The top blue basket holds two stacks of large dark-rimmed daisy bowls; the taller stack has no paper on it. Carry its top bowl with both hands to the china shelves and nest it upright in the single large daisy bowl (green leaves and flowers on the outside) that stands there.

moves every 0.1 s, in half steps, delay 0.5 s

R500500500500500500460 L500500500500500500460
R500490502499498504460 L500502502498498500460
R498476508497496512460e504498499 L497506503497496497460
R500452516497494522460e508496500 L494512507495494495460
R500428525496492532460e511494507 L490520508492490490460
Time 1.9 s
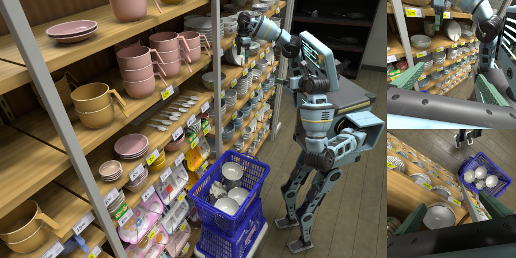C536 R559655628499600500524500403110e625639619 L601650543479530593598504521110e619705462

R505402536495490544467e515490516 L485524511491484487470
R513380548495488552500e523488530 L483526512489478485500
R523378557499490553500e520488536 L483528512489476485500
R530382561504492552500e519488533 L483524510489476487500
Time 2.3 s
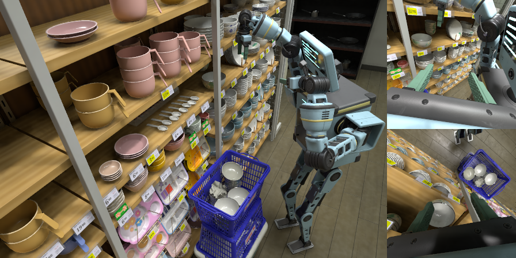C536 R558651629493600499526500403070e625639619 L601651543478532592597503523067e619704462

R531396559507494547500e511492531 L483524510491478487500
R534410556511498540500e511494530 L485518509492480490500
R534426556515502532500e509496529 L486518507492482490500
R534434556516504529500e506496532 L486518505494484492500
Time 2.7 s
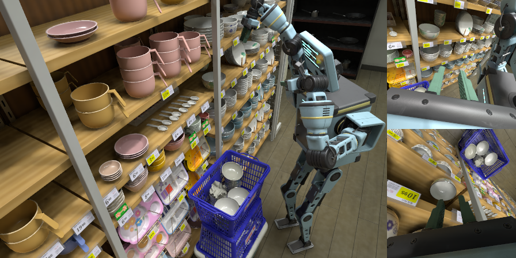C536 R560629638461592494532507406030e628637622 L598657545470541586594495535030e620702461

R539436561523508524500e510498535 L488516507493484494500
R543444566535514519500e512496528 L488520507491482494500
R543448568540518514500e514500518 L488522507491482494500
R543456566546524505500e510498517 L484524506491480494500
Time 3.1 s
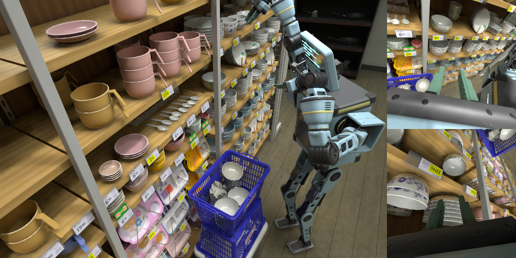C536 R568608650434575498530524408030e632635630 L594661548461549578586490550030e621697461

R545470560552534488500e505498503 L482526506491478494500
R539488551556542473500e480506472 L478536505489476493500
R545492536557548460500e469508457 L476538504487474495500
R548500516556554450500e443518445 L473548502487472495500
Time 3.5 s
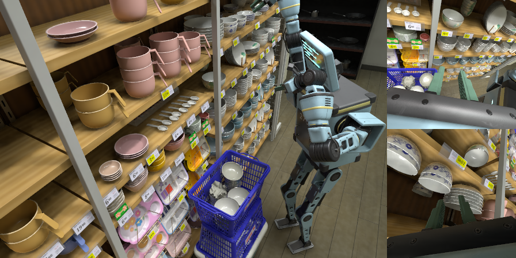C536 R576595664424562517518546413030e634634637 L592666549454556569578489561030e622694462

R552502496549560442500e435528445 L473550502487470495500
R557502477541566440500e426536449 L473552502484470496500
R565498454535570443500 L473548502484472500500
R562500431530574446500 L471554501485472501500
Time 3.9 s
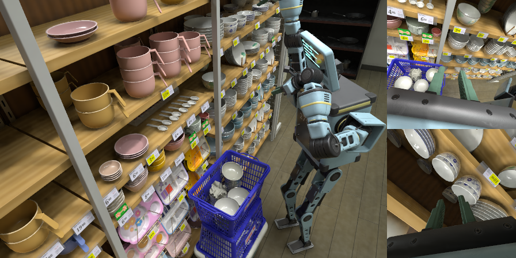C536 R586589676440555558506576435030e634634637 L588672550446563556566491574030e622691464

R557504403525580450500 L469556499484470504500
R552508379521584456500 L468558496484472506500
R545516357519588465500 L467558494485472511500
R541526341516588475500 L467560492486474513500
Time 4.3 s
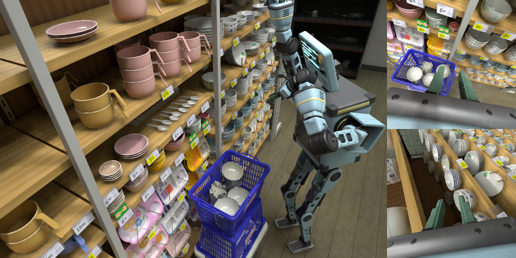C536 R597589674496542591518590459030e621640626 L582683551438570536548498587030e620688467

R532538337516584485500 L464558489487478518500
R520548336514580493500 L458558486487482519500
R509560337514578503500 L457558483491488520500
R502570342514574512500 L455556481493494519500
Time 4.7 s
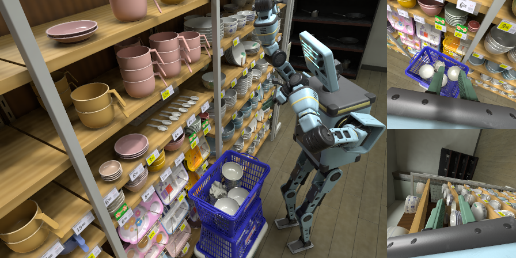C536 R609590653558516580528588462030e604652618 L575695550430570514529510595030e618687472

R494580348514572520500 L458556477496500517500
R486588355515568524500e477526534 L461556474497504514500
R474596364515562530500e486518534 L463556473495508511500
R465604376516558535500 L465556475496512509500
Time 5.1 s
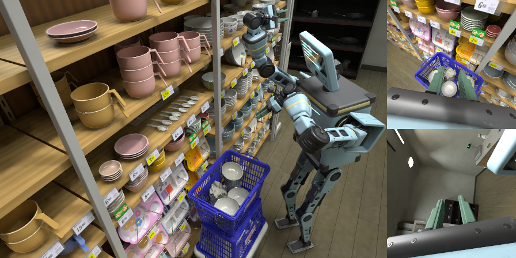C536 R615598618594502534513591460030e591666617 L566708547421561495511522597030e615689475

R454612386520552538500 L470560472495514505500
R443618395521546540500 L473560469494514501500
R434622408521540540500 L473562467495516497500e526530459
R427626418521534540500 L475562467496518493500e530526460
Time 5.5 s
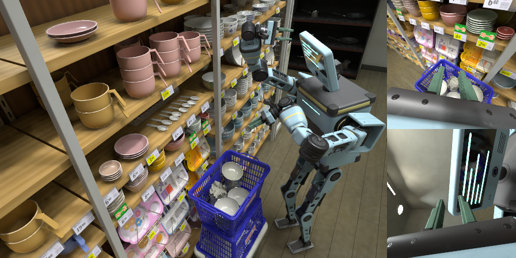C536 R613616586598515486481594471030e584674622 L558720542414551494509526596030e614698471

R422628431522526538500 L476560465497518487500e532524461
R422628442522518534500 L476560463500518484500e531518464
R417630453523512530500 L474558463503518478500
R413628462522508528500 L472556464505516472500
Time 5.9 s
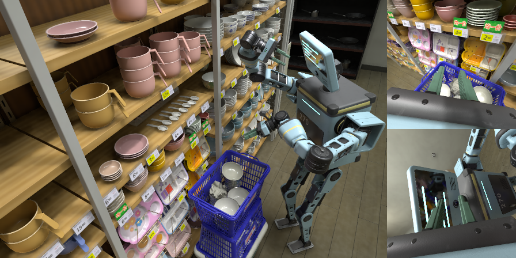C536 R603640562579544458450587497030e582677625 L551733536413549501518531594030e618707463

R412626472520504526500e497514487 L472546471503512470500
R410626480517502523500e497518487 L476542480504508468500
R408624488514502520500 L481536487502506467500
R407624492512500519500 L484532490499504469500
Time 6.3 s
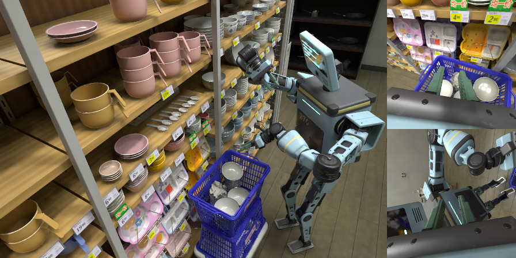C536 R586668548557569455431570519030e580682624 L546747528419557512533529590030e625712454

R405626493507500520500 L489530493496500472500
R407624494505502522500 L493522496494498476500
R407622494503502523500 L495514497493500480500
R406622489498502526500 L497508495493500486500
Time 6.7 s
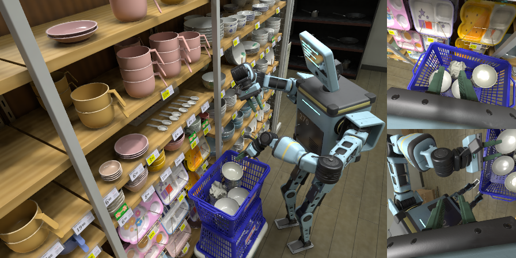C536 R567695542542584465420553530030e579686619 L540757522435573520546517587030e626712453

R409622476493502529500 L499506496494498490500
R416618465490502531500 L500504498496498493500
R431606452486502532500
R447590446483504529500
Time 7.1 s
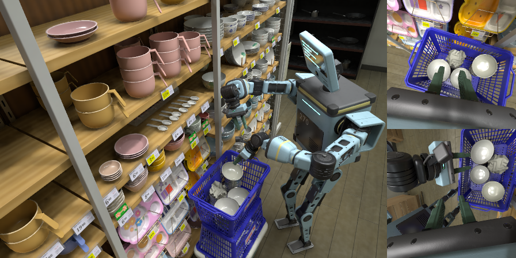C536 R547723541529591470414539533030e577696615 L538762521451585518549510587030e622711458

R464568444484504523500
R478550447486502517500
R488532456486502513500
R493522471490502508500
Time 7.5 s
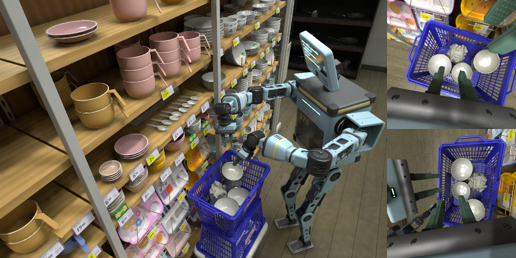C536 R528749535510593465408521532030e577707609 L538763521457589515549509587030e619710461

R497508487
R499502494
hold
hold
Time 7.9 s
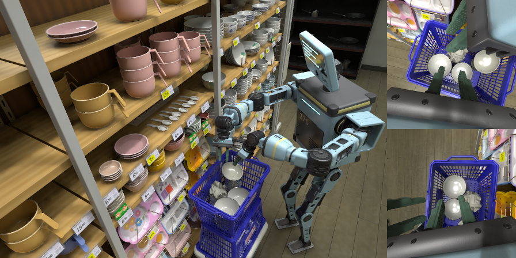C536 R521763524495590456406511532030e579716604 L538763521457589515549509587030e619710462

R502500500 L500502500
R500512500e489510512 L500512500500500498500
R500530500500500498500e477524519 L500528500e490532491
R500544500e465540526 L500542500501500496500e483554484
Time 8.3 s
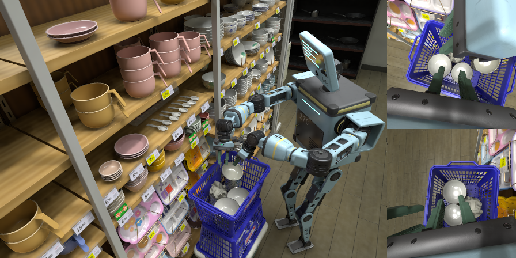C536 R521765522492588453406509532030e579718602 L538763521457589515549509587030e619710462

R498542500499500498500e456546535 L498542500e480564481
R498544500e457550533 L500544500e480570481
R500552500500500500500e462556528 L502552500500500500500e482576481
R500544500e468552523 L500544500e483570484
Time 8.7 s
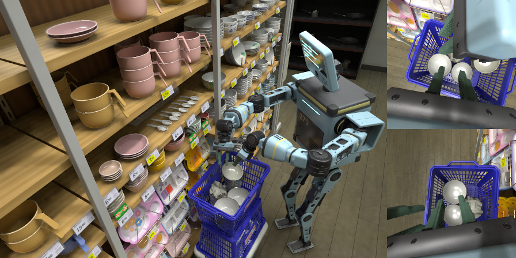C536 R521767522493588453406510532030e579719603 L538765521458590515549509587030e619711461

R500538500e470548520 L498538500e486562488
R500530500e475544517 L498532500e486556488
R502532500e478546513 L500534500e488558491
R500536500e481546512 L500536500500500502500e490558491
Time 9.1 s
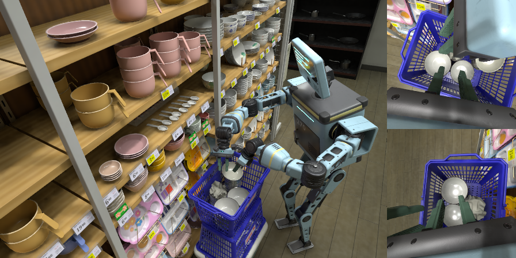C536 R521779522495588453406512533030e571729609 L538777521460590515549507587030e615725458

R500538500e483548510 L500540500e491560494
R500536500e485546509 L500536500e491556494
R500534500500500502500e486544507 L500534500e491554496
R500538500e488546505 L500538500e493556496
